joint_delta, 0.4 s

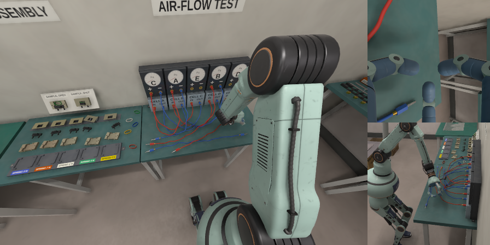R joints 8 30 124 65 -44 34, 469 -233 100, 40 -71 -58, -51 -70 50, 27, tips 0 -22 133, 18 11 133, -18 11 133. Torso joints 254. Base. Head -10 54. Camera 46 197 693, 58 -10 -81, -17 -98 0

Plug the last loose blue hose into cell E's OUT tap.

R499478487712533456501t500500500i499499500m500500500 E499499
